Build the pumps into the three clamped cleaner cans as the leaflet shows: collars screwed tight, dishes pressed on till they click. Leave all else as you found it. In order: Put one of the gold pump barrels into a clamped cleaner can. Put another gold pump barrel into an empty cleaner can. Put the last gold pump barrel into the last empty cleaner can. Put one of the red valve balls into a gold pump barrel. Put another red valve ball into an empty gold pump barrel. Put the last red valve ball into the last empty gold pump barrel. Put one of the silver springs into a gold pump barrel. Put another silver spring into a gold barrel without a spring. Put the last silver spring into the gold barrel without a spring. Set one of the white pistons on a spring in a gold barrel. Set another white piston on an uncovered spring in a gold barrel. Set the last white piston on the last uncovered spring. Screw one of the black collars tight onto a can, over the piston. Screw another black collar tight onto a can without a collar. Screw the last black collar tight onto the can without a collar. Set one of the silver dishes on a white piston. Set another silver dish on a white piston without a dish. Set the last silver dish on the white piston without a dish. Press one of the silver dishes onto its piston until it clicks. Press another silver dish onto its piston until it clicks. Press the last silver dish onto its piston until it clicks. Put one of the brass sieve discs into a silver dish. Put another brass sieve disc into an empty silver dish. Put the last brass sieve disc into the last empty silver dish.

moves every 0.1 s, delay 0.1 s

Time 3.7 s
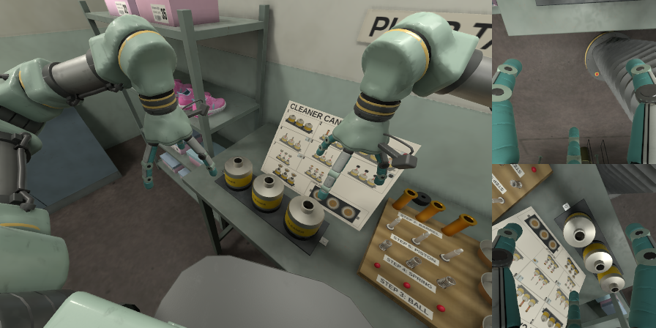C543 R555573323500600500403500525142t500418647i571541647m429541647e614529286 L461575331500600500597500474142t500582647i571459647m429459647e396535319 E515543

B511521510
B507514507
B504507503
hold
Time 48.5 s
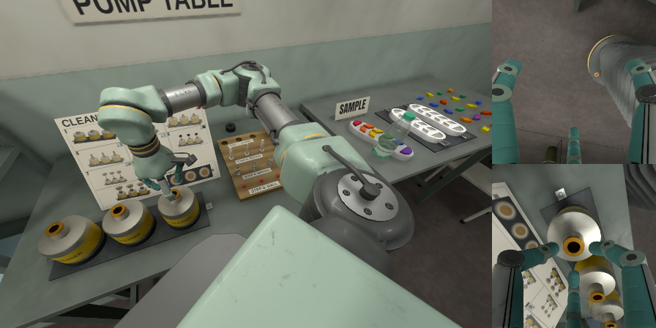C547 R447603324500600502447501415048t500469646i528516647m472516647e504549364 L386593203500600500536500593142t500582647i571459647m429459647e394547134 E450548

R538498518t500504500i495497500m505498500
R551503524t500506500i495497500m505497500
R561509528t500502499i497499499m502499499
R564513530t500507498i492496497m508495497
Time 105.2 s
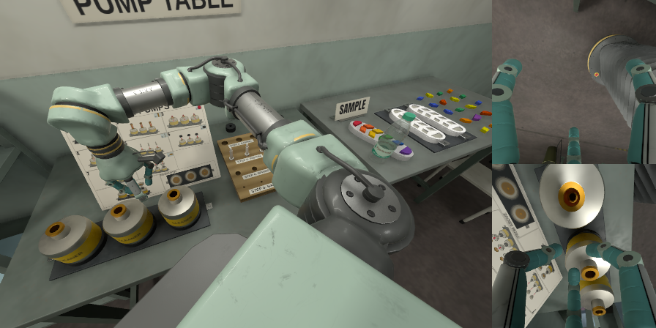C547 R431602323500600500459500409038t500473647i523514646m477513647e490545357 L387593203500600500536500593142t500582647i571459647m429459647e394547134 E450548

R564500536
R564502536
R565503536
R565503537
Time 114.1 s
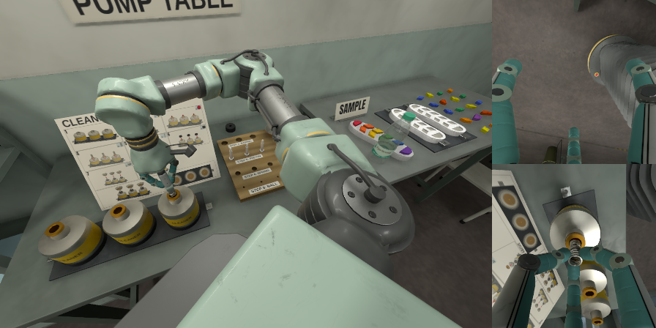C547 R446600325500600499459500409015t500486646i515508646m487507647e506543364 L386593203500600500536500593142t500582647i571459647m429459647e393548134 E450548

R502503500
hold
hold
hold
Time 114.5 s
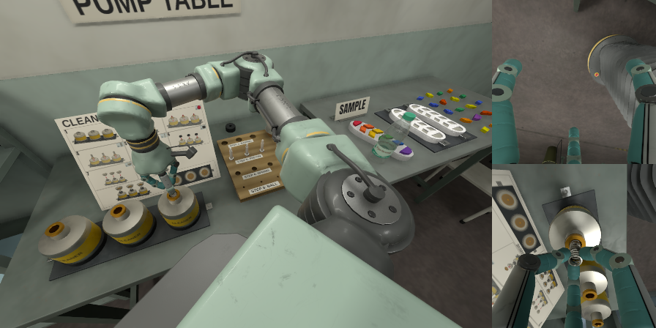C547 R447601325500600499459500409015t500486646i515508646m487507647e506544364 L386593203500600500536500593142t500582647i571459647m429459647e393548134 E450548

R501507500t500505498i495497498m506496497
R501515500t500502499i498499499m502499499
R502521500t500499500i501500500m499500500
R502519500t500498500i502501500m498501500
R502513500t500497500i503502500m497501500
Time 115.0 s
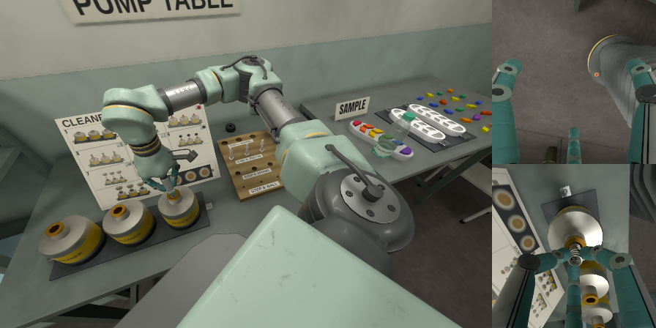C547 R446605325500600499460500409016t500485647i516509646m486508647e505547364 L386593203500600500536500593142t500582647i571459647m429459647e393548134 E450548

Rt500496500i504502500m496502500
Rt500492500i505503500m494504500
Ri503502501
Rm497502500
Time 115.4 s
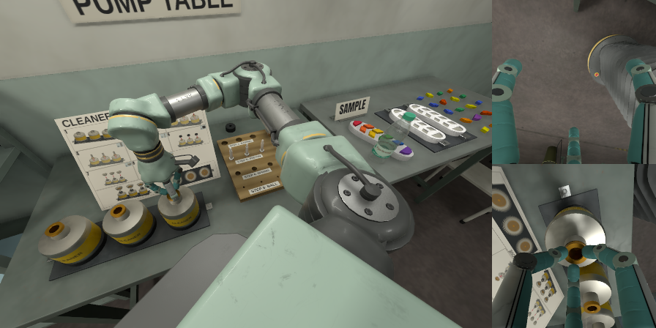C547 R446609325500600499459500409025t500481647i519511646m482510647e505549364 L386593203500600500536500593142t500582647i571459647m429459647e393548134 E450548

R502497500
R503490502
R507482507500501500500
R517480519500503500500
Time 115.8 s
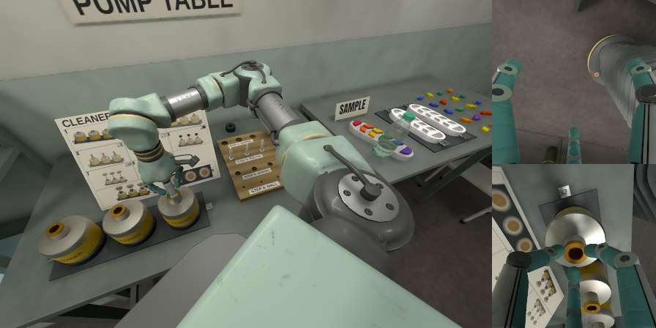C547 R447608325500600499459500409032t500476647i521512647m479512647e506548364 L386593203500600500536500593142t500582647i571459647m429459647e394548134 E450548

R529484532500506500500
R539491544500507500500
R544498550500508500500
R546504553500508500500
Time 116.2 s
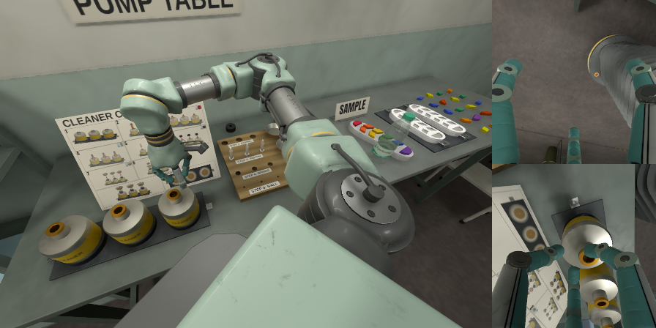C547 R454603334500600500455500411032t500476647i521512647m479512647e517545367 L387593203500600500536500593142t500582647i571459647m429459647e394548134 E450548

R545508553500508500500
R545510553501508500500
R545511553501508500500
R545512553501508500500
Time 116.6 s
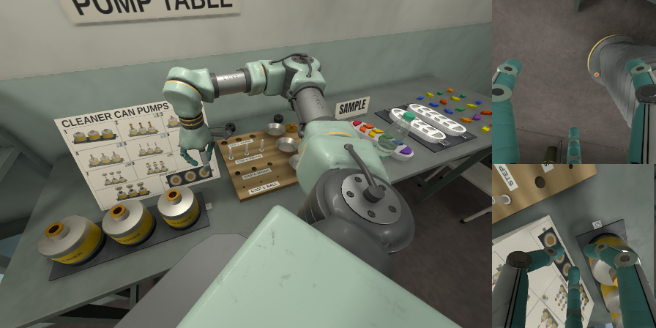C547 R468605352500600499447499415032t500476647i521512647m479512647e537546368 L386593203500600500536500593142t500582647i571459647m429459647e393548134 E450548

R543512553500508500500
R541511554500508500500
R538509553501507500500e528501493
R530505549501507500500e519499495
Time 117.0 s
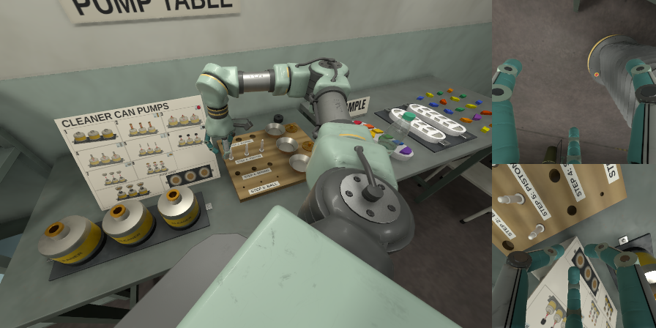C547 R482609370500600499439499420032t500476647i521512647m479512647e553549366 L386593203500600500536500593142t500582647i571459647m429459647e393548134 E450548

R519502543501506500500
R504502533501505500500
R491504523501504500500
R486511511501503500500
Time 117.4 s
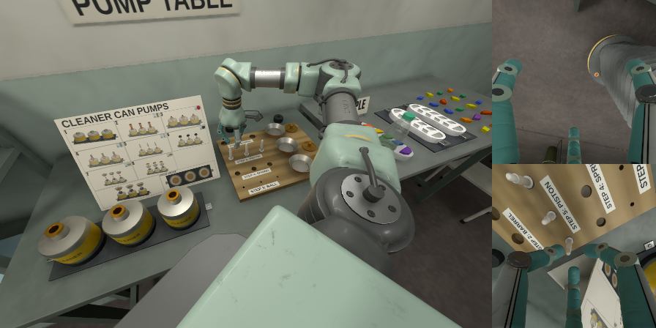C547 R489611385500600500434499425032t500476647i521512647m479512647e557549364 L386593203500600500536500593142t500582647i571459647m429459647e393548134 E450548

R487516503500503500500
R493514498
R497508498
hold
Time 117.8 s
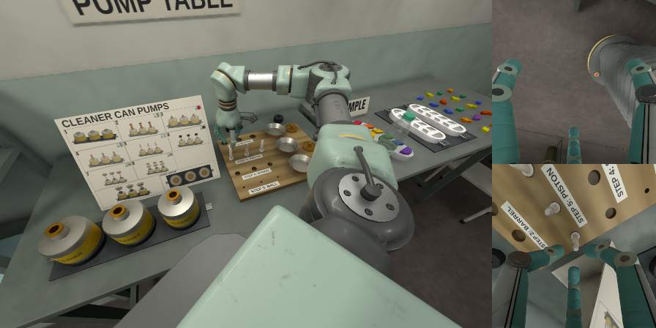C547 R485616388500600500431500427032t500476647i521512647m479512647e553550366 L386593203500600500536500593142t500582647i571459647m429459647e393548134 E450548

hold
hold
hold
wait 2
R500498498
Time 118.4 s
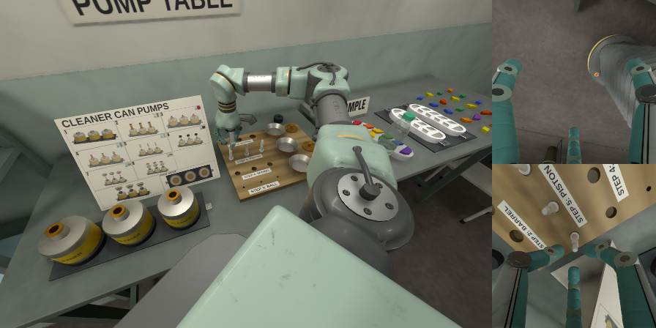C547 R485617388500600500431500428032t500476647i521512647m479512647e552551366 L386593203500600500536500593142t500582647i571459647m429459647e393548134 E450548

hold
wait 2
R501518499t500504500i496497500m504498500
R501535499501500500500t500505500i495497500m505497500
R501537499t500505500i495497500
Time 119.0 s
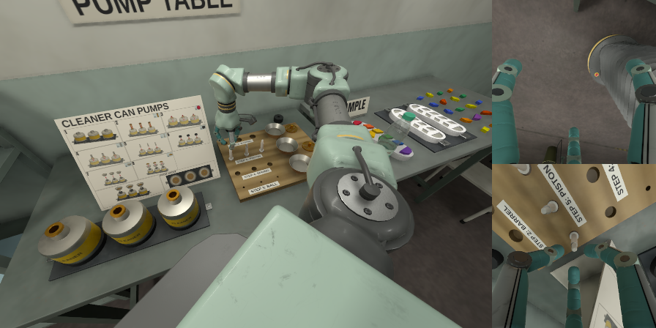C547 R485617387500600500431500428031t500477647i521512647m480512647e552551366 L386593203500600500536500593142t500582647i571459647m429459647e393548134 E450548

R500524499t500505500i494497500m505497500
R500510499t500505500i495497500m505497500
R501503499500500500500t500505500i494497500m505497500
Rt500505500i494497500m505497500
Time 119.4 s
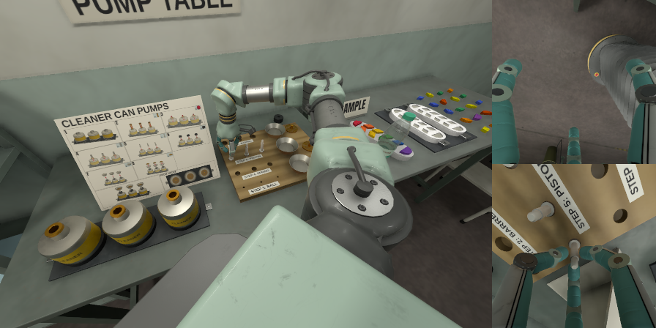C548 R485628387500600500431500428017t500483647i514508647m486508647e551555366 L386593203500600500536500593142t500582647i571459647m429459647e393548134 E450548

R501498499t500505500i494497500m505497500
Rt500505500i496498499m503498499
Rt500503498i495497497m505497497
Rt500506496i491494494m510495494
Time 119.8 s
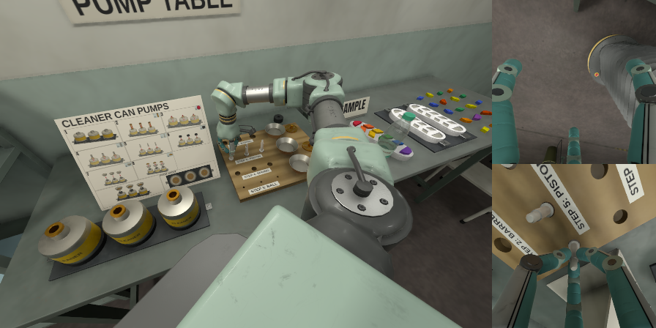C547 R485628387500600500431500428009t500487648i511506648m489506648e551555366 L386593203500600500536500593142t500582647i571459647m429459647e393548134 E450548

Rt500508495i487492492m513493492
hold
R501497499i488494493m511493494
R501491499
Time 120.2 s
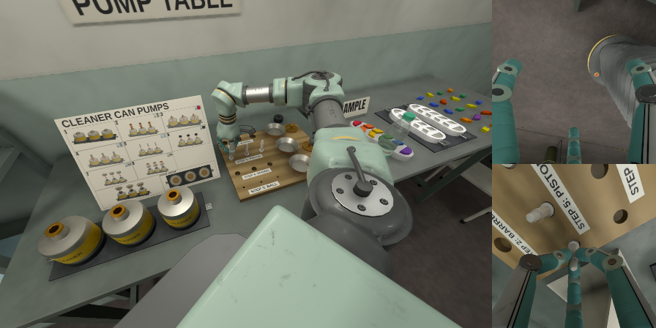C547 R485628387500600500431500428007t500488646i510505647m490506647e551555366 L386593203500600500536500593142t500582647i571459647m429459647e393548134 E450548

R502484499
R507480497
R513478493
R516474483
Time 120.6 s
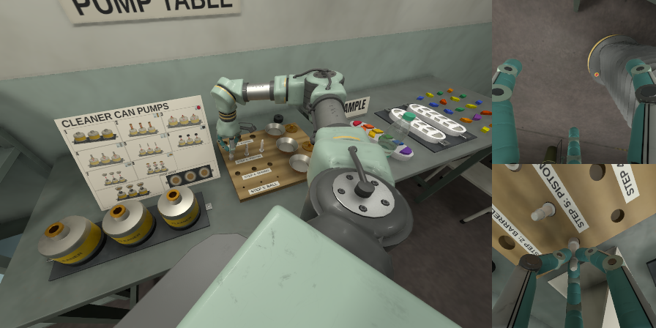C547 R485624387500600500431500428007t500488646i510505647m490506647e552554366 L386593203500600500536500593142t500582647i571459647m429459647e393548134 E450548

R514469474
R504464463
R491462456
R475464453e479485505
